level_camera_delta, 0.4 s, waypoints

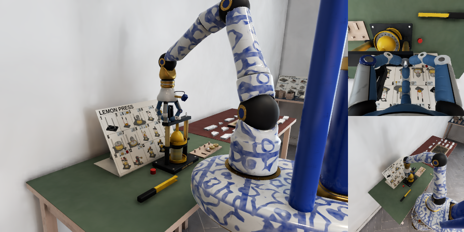R -23 270 975, 1 100 0, -93 1 -37, 18, tips 0 -19 132, 15 7 132, -14 8 132. Base. Camera 493, 1 24 97, 100 -2 0

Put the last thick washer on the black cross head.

R510449511500499500515t500494500i506504500m494504500 B500500500
